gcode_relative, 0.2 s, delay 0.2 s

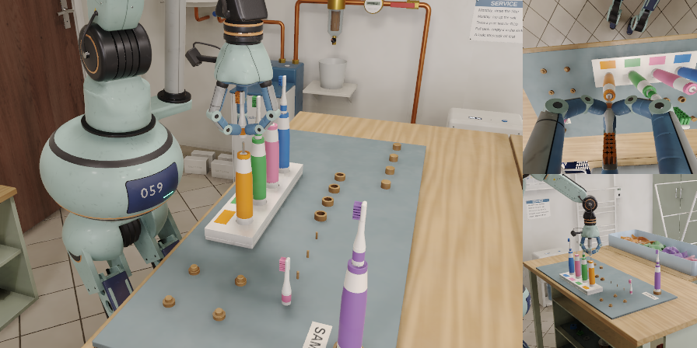R 388 -50 202, -3 0 -100, 25 97 0, 8, tips 0 -13 132, 10 6 132, -9 5 132. Base. Camera 895 -604 486, -58 69 -43, 76 64 0

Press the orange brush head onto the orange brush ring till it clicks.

G91 G1 X-0.2 Y-0.7 Z-5.3 A0.0 B0.0 C0.0 S0.0
